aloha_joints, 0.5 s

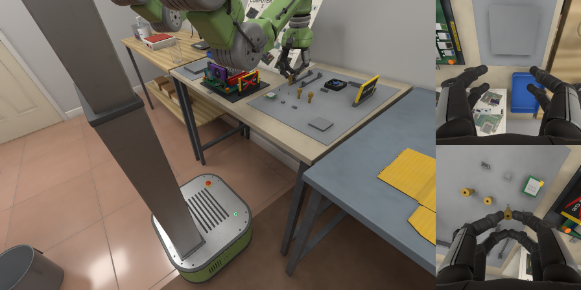R joints -10 -3 28 86 123 144 20, 466 -126 880, 0 1 -100, -39 92 1, 9, tips 18 -13 146, 18 13 145, -18 5 143, -18 -6 143. L joints 27 1 37 80 106 164 -13, 456 392 943, 0 0 -100, 3 100 0, 72, tips 18 44 147, 18 -44 147, -18 -44 147, -18 44 147. Torso joints 776. Base. Camera -133 -555 1193, 37 65 -66, 80 -58 -13
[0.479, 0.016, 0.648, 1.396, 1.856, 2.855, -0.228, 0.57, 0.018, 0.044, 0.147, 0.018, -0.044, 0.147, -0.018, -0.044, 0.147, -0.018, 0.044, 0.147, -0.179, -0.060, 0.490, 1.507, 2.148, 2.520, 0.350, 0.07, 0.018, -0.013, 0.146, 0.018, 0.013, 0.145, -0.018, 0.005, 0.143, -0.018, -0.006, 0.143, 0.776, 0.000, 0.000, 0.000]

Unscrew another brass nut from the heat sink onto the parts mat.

[0.479, 0.016, 0.648, 1.396, 1.855, 2.855, -0.229, 0.57, 0.018, 0.044, 0.147, 0.018, -0.043, 0.147, -0.018, -0.043, 0.147, -0.018, 0.044, 0.146, -0.180, -0.051, 0.456, 1.512, 2.184, 2.470, 0.387, 0.00, 0.018, -0.001, 0.140, 0.018, -0.004, 0.138, -0.018, -0.005, 0.138, -0.018, 0.004, 0.138, 0.776, 0.000, 0.000, 0.000]
